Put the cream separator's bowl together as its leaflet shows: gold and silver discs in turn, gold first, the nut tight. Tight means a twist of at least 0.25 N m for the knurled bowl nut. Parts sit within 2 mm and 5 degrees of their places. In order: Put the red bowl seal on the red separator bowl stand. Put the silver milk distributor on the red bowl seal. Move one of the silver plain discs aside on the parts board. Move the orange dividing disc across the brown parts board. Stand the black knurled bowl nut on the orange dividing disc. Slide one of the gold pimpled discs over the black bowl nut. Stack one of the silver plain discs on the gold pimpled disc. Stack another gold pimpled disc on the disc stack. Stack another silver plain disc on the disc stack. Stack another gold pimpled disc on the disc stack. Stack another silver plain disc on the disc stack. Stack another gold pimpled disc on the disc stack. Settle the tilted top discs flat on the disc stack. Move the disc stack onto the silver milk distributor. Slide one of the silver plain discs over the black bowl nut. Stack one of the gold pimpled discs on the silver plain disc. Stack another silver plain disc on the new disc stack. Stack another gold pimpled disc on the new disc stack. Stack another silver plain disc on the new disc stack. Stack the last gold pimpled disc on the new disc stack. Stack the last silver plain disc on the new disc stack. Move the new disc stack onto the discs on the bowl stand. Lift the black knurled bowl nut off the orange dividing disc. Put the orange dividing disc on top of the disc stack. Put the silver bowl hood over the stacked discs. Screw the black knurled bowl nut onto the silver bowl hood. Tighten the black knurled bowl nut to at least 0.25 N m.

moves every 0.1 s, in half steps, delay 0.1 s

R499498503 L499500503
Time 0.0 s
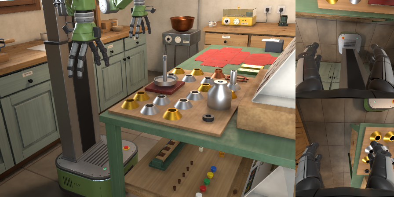C522 R447563478500600500544500590126t518426647i518574647m482574647r482426647e421515549 L485563641500600500456500410126t518574647i518426647m482426647r482574647e438528696

B504498499
B514492497
B528485493
B539478491
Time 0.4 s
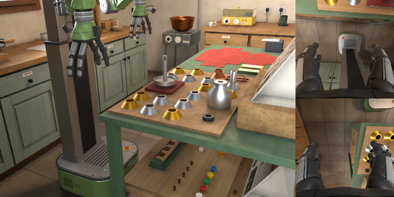C522 R448562476500600500545500590126t518426647i518574647m482574647r482426647e422515547 L486563639500600499455500410126t518574647i518426647m482426647r482574647e440528694

B546474489
B548473489
B544476489
B535481492
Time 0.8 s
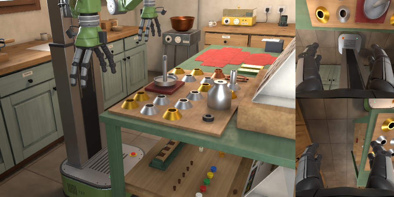C522 R456564455500600501547500588126t518426647i518574647m482574647r482426647e430515530 L500563616500600500453500412126t518574647i518426647m482426647r482574647e453528676

B521489495
hold
hold
hold
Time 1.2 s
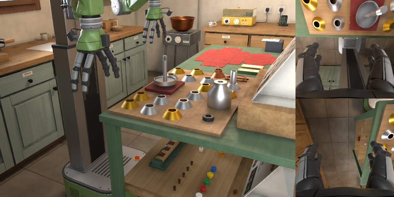C522 R458564448500600501548500587126t518426647i518574647m482574647r482426647e434515521 L504563609500600500452500412126t518574647i518426647m482426647r482574647e459528667

hold
hold
hold
hold
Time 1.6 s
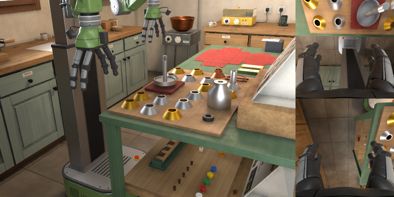C522 R458563449500600500548500588126t518426647i518574647m482574647r482426647e435515521 L503563610500600500452500412126t518574647i518426647m482426647r482574647e459528666

hold
hold
hold
hold
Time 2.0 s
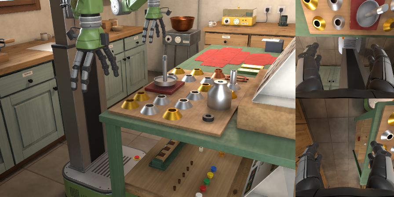C522 R458563449500600500548500588126t518426647i518574647m482574647r482426647e435515521 L503563609500600500452500412126t518574647i518426647m482426647r482574647e459528666

hold
hold
hold
hold
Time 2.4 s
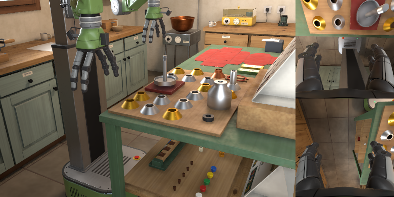C522 R458564449500600500548500588126t518426647i518574647m482574647r482426647e435515521 L503563609500600500452500412126t518574647i518426647m482426647r482574647e459528666

Rt500501500i500499500m500499500r500501500 L524508501500496496500t500499500i500501500m500501500r500499500
Rt500507500i500494500m500494500r500506500 L553520498501490490500t500495500i500505500m500505500r500495500
Rt500512500i500488500m500488500r500512500 L589532492502482485500r500495500
R501498502t500511500i500489500m500489500r500511500 L615540488502478480500t500495500i500505500m500505500r500495500
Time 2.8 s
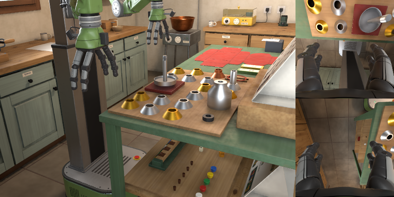C522 R458563449500600500548500587123t518431647i518570647m482570647r482430647e435515521 L510566609504600501456502410126t518571647i518429647m482429647r482571647e461531664

Rt500509499i500489499m500489499r500511499e500498500 L630546485501476478500t500497500i500504500m500504500r500496500e552546447
Rt500506500i500489500m500489500r500511500 L633546486501476476500t500497502i500506502m500506502r500494502
Rt500505500i500489500m500489500r500511500 L632546489499476475500t500487503i500521504m500521504r500479504
Rt500505500i500488500m500488500r500512500 L632544489498476473500t500499500i500501500m500501500r500499500
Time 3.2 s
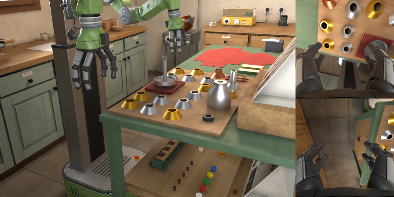C522 R458564449500600500548500588097t518442647i518555647m482555647r482445647e435515521 L537576605517598505472509404115t518566648i518435648m482435648r482565648e471539653

R498496504t500507500i500489500m500489500r500511500 L632546489496476472500t500494501i500511501m500511501r500489501
Rt500508500i500489500m500489500r500511500 L633546486496476472500t500506498i500489497m500489497r500511497
Rt500509500i500495500m500495500r500505500 L633546486495476473500
Rt500509500i500496500m500496500r500504500 L633546486492476472500t500505498
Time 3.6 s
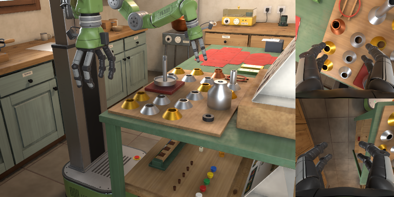C522 R458563449500600500548500588075t518451647i518542647m482542647r482458647e435515521 L564585602532594508491511401106t518563648i518441648m482441648r482559648e484546644

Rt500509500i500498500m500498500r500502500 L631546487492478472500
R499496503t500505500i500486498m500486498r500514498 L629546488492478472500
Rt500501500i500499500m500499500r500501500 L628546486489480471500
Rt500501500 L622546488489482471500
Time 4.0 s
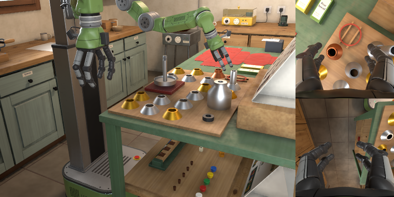C522 R458563449500600500548500588059t518460647i518534646m482534646r482466646e435515521 L592595598546588511509507401116t518566647i518434647m482434647r482566647e497547636

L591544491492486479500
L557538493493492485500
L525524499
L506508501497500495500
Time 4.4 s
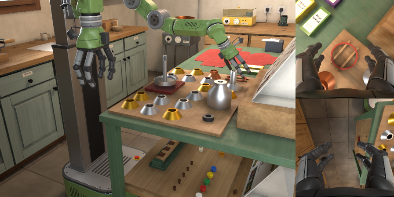C522 R458563449500600500548500588062t518461647i518539647m482539647r482461647e435515521 L609604596555583511519501402116t518566647i518434647m482434647r482566647e509543630

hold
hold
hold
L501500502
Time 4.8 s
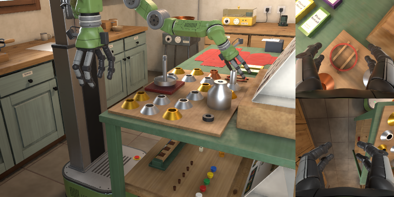C522 R458563449500600500548500587062t518461647i518539647m482539647r482461647e434515521 L609604596556582511519500402116t518566647i518434647m482434647r482566647e509543630

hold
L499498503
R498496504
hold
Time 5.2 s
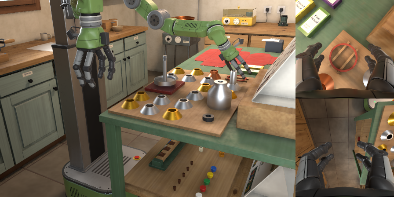C522 R458563449500600500548500588062t518461647i518539647m482539647r482461647e435515521 L610604596556582511519500402116t518566647i518434647m482434647r482566647e509543630

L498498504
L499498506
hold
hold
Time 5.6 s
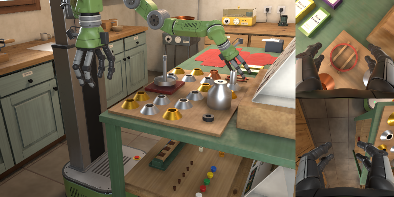C522 R458563449500600500548500588062t518461647i518539647m482539647r482461647e434515521 L610604596556582511519500402116t518566647i518434647m482434647r482566647e509543631

hold
L499512506t500493500i500505500m500505500r500495500
L499526510t500488500i500511500m500511500r500489500
L499532510500498500500t500489500i500511500m500511500r500489500
L500526504t500500501i500503501m500503501r500497501
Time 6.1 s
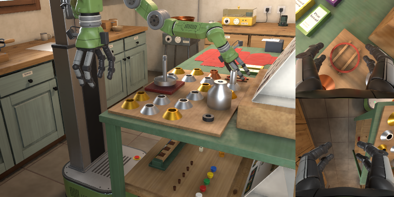C522 R458563449500600500548500588062t518461647i518539647m482539647r482461647e435515521 L610608597556582511519500402101t518558647i518441647m482441647r482559647e509544631

L499518503500500500500t500497501i500508501m500508501r500493501
L498508501t500503500i500503500m500503500r500497500
L498502504t500499499i500502499m500502499r500498499
L498504504t500499499i500498499m500498499r500502499
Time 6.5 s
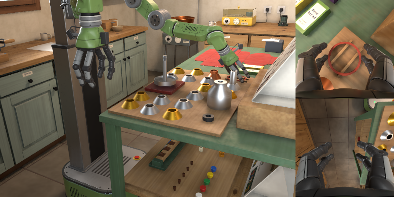C522 R458563449500600500548500588062t518461647i518539647m482539647r482461647e435515521 L610611597556582511519500402093t518556647i518448647m482445647r482555647e510543630

Lt500496500i500505500m500506500r500494500
L497496502t500491501i500513501m500513501r500486501
L491476501500502500500t500489501i500518500m500518501r500481501
L479450497500506500500t500501499i500495499m500501500r500499500
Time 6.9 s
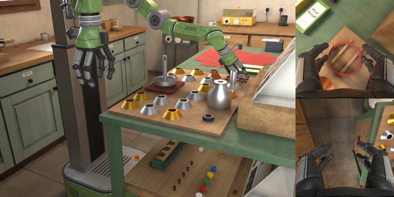C522 R458563449500600500548500588062t518461647i518539647m482539647r482461647e435515521 L609611597556582511519500402080t518551647i518454647m482447647r482554647e510544630

L448426488499516503500t500505499m500500499
L415416480500526507500
L397412475500530507500m500501500
L393412472501532506500r500498500
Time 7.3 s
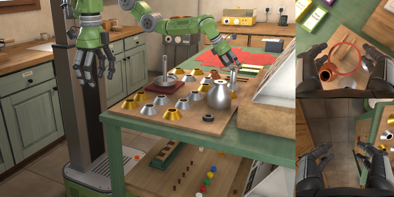C522 R458563449500600500548500588062t518461647i518539647m482539647r482461647e434515521 L597596594555583503506500400090t518553647i518447646m482445646r482555646e500547635

L392416471500532504500m500502501
L389420470500532504500r500498500
L387430469500532504500r500498500
L380438466499534503500m500503500
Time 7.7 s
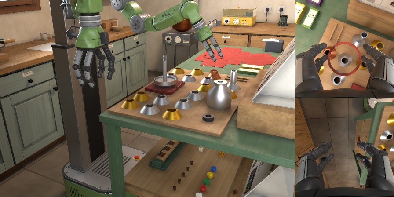C522 R458563449500600500548500588062t518461647i518539647m482539647r482461647e435515521 L574579587553584491483500401091t518553647i518446646m482445647r482554646e487549641

L373450466498534501500r500497500
L368460466498534501500m500504500
L367474465500534500500
L367484465499534498500
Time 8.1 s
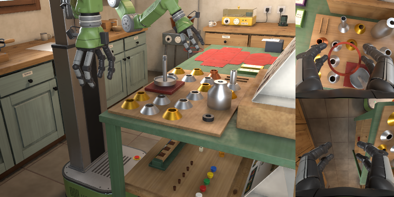C522 R458563449500600500548500588062t518461647i518539647m482539647r482461647e435515521 L548569580550584478460500408091t518553647i518446646m482446646r482554646e475549648

L367494465498534497500m500504501
L373502466496532498500r500496501
L401514474496524498500
L437522485497514499500
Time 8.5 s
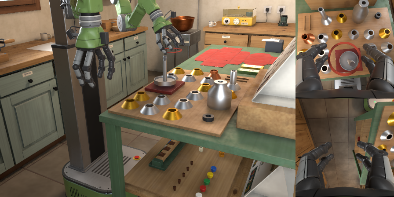C522 R458563449500600500548500588062t518461647i518539647m482539647r482461647e435515521 L522569573546582467441500419091t518553647i518446646m482446647r482555646e466550657

L470520493500508500500
hold
Lr500495500
Lm500505500
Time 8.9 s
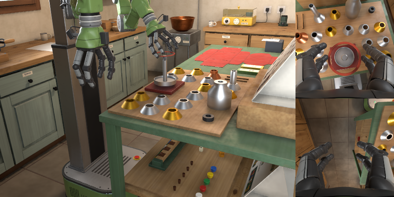C522 R458563449500600500548500588062t518461647i518539647m482539647r482461647e435515521 L517572571545582464437501422091t518553647i518446646m482446647r482554647e465551660

hold
hold
L499522503r500495501
L501548502
L499572503
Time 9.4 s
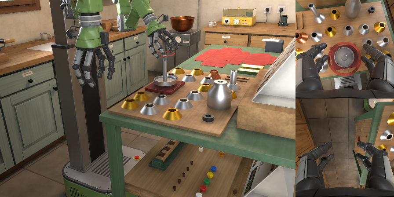C522 R458563449500600500548500588062t518461647i518539647m482539647r482461647e435515521 L517573571545582464437500422091t518553647i518446646m482446647r482554646e465551661

L499580503
L498586504
L498580504r500494500
L498560504m500505500
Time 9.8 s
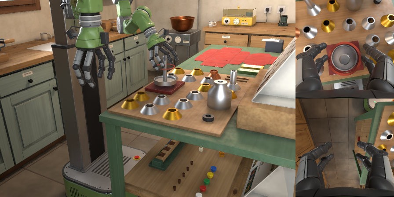C522 R458563449500600500548500588062t518461647i518539647m482539647r482461647e435515521 L517589571545582465437501422091t518553647i518446646m482446647r482554647e464554664

L499538503
L499520503
Lm500506501
hold
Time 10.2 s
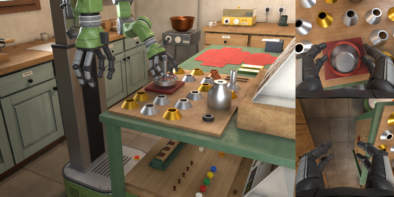C522 R458563449500600500548500588062t518461647i518539647m482539647r482461647e435515521 L517599571545582464437500422091t518553647i518446646m482446646r482554647e463555666

hold
Lt500506500i500495500m500500501r500500501
L499496503t500509500i500492500m500496501r500505501
L499498503m500495501r500506501
Lm500495500r500506500
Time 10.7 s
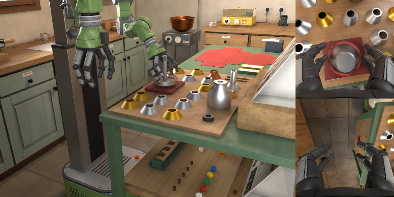C522 R458563449500600500548500588062t518461647i518539647m482539647r482461647e435515521 L517599571545582464437500422100t518558647i518443646m482444647r482555647e463555666

Lt500501500m500496499r500504499
hold
hold
L499492503
L502472499
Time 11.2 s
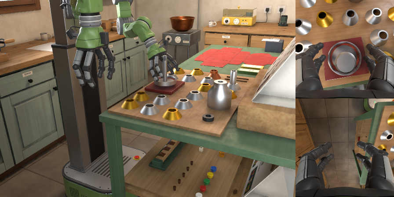C522 R458563449500600500548500588062t518461647i518539647m482539647r482461647e435515521 L517599571545582464437500422107t518562647i518439646m482438647r482562647e463555666

L511450495
L545444477
L581448464
L612460475
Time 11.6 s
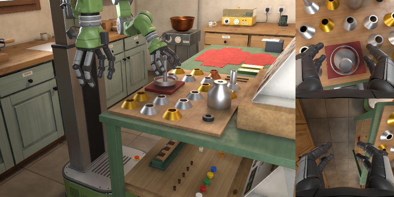C522 R458563449500600500548500588062t518461647i518539647m482539647r482461647e435515521 L520591569545582464437500422107t518562647i518439646m482438647r482562647e465555662

L617472503
L596486522
L565492528
L532496520
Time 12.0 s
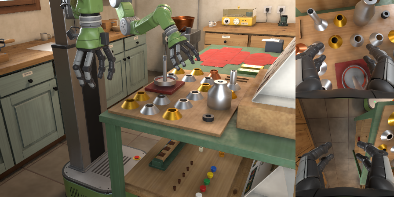C522 R458563448500600500548500588062t518461647i518539647m482539647r482461647e435515521 L542585566544582464437500422107t518562647i518439646m482438647r482562647e471553650

L509498511
hold
hold
hold
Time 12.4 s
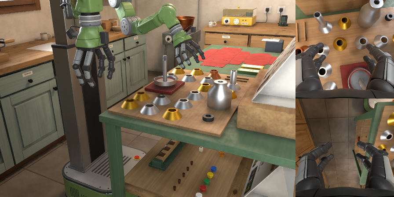C522 R458563449500600500548500588062t518461647i518539647m482539647r482461647e435515521 L547585569544582464437500422107t518562647i518439646m482438647r482562647e472553650

hold
L501500502
hold
hold
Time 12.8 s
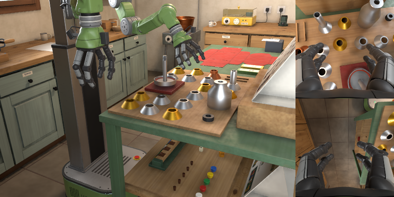C522 R458563449500600500548500588062t518461647i518539647m482539647r482461647e435515521 L547585569545582464437500422107t518562647i518439646m482438647r482562647e472553650

hold
L513500502500496500500t500492500i500507500m500506500r500494500
L529500501500490500500t500487500i500512500m500511500r500489500
L551498499499484503500t500487500i500513500m500512500r500488500
L567500498499480503500i500513500m500512500r500488500
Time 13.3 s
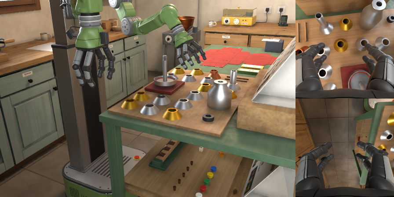C522 R458563449500600500548500588062t518461647i518539647m482539647r482461647e435515521 L550585568546582466439500420095t518555647i518444646m482443647r482557646e474553648

L581500497501476502500i500513500m500512500r500488500
L587500496500472500500t500497500i500513500m500512500r500488500
L590498493500470500500t500495500i500505500m500512500r500488500
L591498495502470499500t500492500i500505500m500505500r500495500
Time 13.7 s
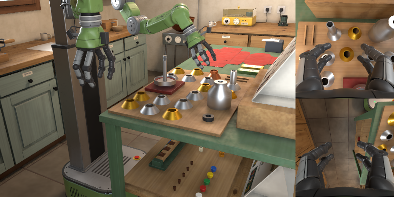C522 R458563449500600500548500588062t518461647i518539647m482539647r482461647e435515521 L565585567549583474453500412072t518547647i518460646m482458647r482542646e483551639

L591498495501472497500t500491500i500504500m500505500r500495500
L591498498498472497500t500495500i500501500m500501500r500499500
L583500498498474497500i500507499m500508499r500492499
L572504498500476496500t500498500i500501500m500502500r500498500
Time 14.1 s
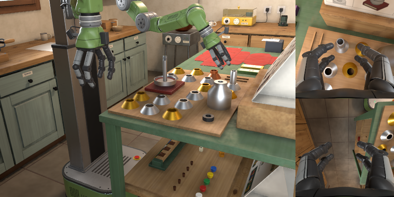C522 R458563449500600500548500588062t518461647i518539647m482539647r482461647e435515521 L585586566554583485472500404058t518538647i518465646m482464647r482536647e496545629

L548512498500484496500t500497500i500503500m500503500r500497500
L524516501498492497500t500492499i500508499m500508499r500492499
L507512503t500499499i500500501m500499500r500501500
Lt500499500i500497501
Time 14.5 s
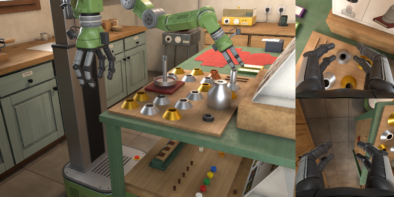C522 R458563449500600500548500588062t518461647i518539647m482539647r482461647e434515521 L596588565557582491484500401050t518535647i518469646m482469646r482531646e503541623

Li500495501m500494501r500506501
L498498501500500500500
hold
L499500503
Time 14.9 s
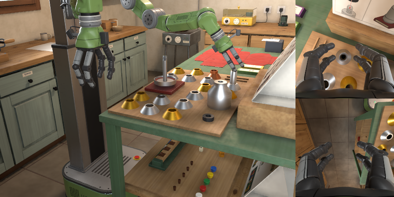C522 R458563449500600500548500587062t518461647i518539647m482539647r482461647e434515521 L596589565557582491484500401051t518534647i518467647m482466647r482534647e503541623

hold
hold
hold
hold
L501512506t500494500i500506500m500506500r500494500
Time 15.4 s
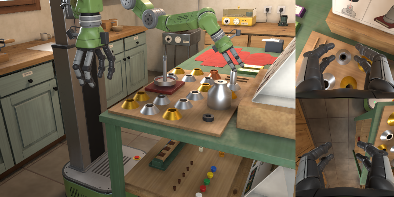C522 R458563449500600500548500588062t518461647i518539647m482539647r482461647e435515521 L596589565557582491484500401051t518534647i518466647m482466647r482534647e503541623

L502526511t500489500i500511500m500512500r500489500
L501532509t500488500i500512500m500512500r500488500
L499526506t500488500i500512500m500513500r500488500
L499516503t500498499i500504499m500504499r500496499
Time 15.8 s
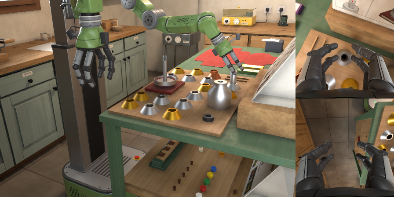C522 R458563449500600500548500588062t518461647i518539647m482539647r482461647e435515521 L596594566557582491485500401030t518523647i518476647m482476647r482524647e503542624

L498510504t500495498i500509497m500509497r500491497
Lt500492497i500513495m500514495r500486495
L499502503t500490497i500514495m500517494r500484494
hold
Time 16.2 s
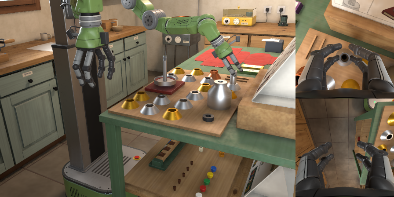C522 R458563449500600500548500588062t518461647i518539647m482539647r482461647e435515521 L596596566557582491484500401010t518514644i518488643m482480646r482520646e503543624

hold
Li500501500r500485495
L498498504
L490478504
L479452504500504500500
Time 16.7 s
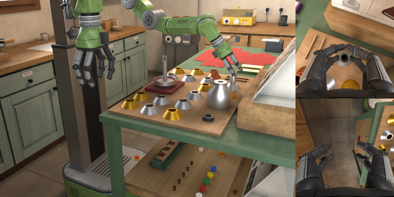C522 R458563449500600500548500588062t518461647i518539647m482539647r482461647e435515521 L596596566557582491484500401000t518510643i518494641m482480646r482520646e503542624

L453422504500510500500
L423408505501516502500
L404402508499520503500
L398402507499522503500
